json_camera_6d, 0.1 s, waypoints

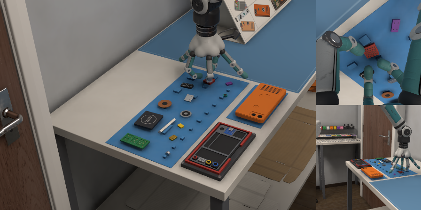R 152 -90 1620, 7 82 57, -53 51 -67, 32, tips 0 -24 133, 110 -35 132, 14 19 133, -14 19 132, -111 -36 131. Base. Camera 874, -6 -82 -57
{"arm": {"position": [0.152, -0.090, 1.620], "rotation": [0.843, 0.260, -0.470, -0.533, 0.513, -0.673], "gripper": 0.032, "thumb": [0.000, -0.024, 0.133], "index": [0.110, -0.035, 0.132], "middle": [0.014, 0.019, 0.133], "ring": [-0.014, 0.019, 0.132], "little": [-0.111, -0.036, 0.131]}, "base": [0.000, 0.000, 0.000]}

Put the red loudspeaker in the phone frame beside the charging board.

{"arm": {"position": [0.157, -0.092, 1.621], "rotation": [0.995, -0.097, 0.027, 0.078, 0.567, -0.820], "gripper": 0.032, "thumb": [0.000, -0.024, 0.133], "index": [0.113, -0.036, 0.128], "middle": [0.014, 0.020, 0.133], "ring": [-0.014, 0.019, 0.132], "little": [-0.113, -0.037, 0.129]}, "base": [0.000, 0.000, 0.000]}
